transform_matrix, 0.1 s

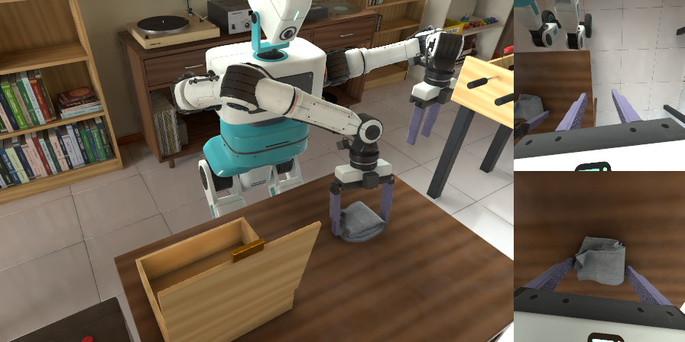R 493 66 21, 25 -4 -97, 13 99 -1, 128. L 360 342 143, 0 0 -100, -22 98 0, 60. Base. Camera 996 -451 718, -72 32 -62, 40 92 0
right matrix: -0.958 0.132 0.255 0.493 0.126 0.991 -0.039 0.066 -0.258 -0.005 -0.966 0.021; gripper: 0.128
left matrix: -0.976 -0.217 0.003 0.360 -0.217 0.976 0.000 0.342 -0.003 -0.001 -1.000 0.143; gripper: 0.060
base: 0.000 0.000 0.000

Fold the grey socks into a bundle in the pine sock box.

right matrix: -0.957 0.132 0.258 0.493 0.128 0.991 -0.032 0.064 -0.260 0.003 -0.966 0.017; gripper: 0.088
left matrix: -0.976 -0.217 0.003 0.360 -0.217 0.976 -0.001 0.342 -0.003 -0.002 -1.000 0.143
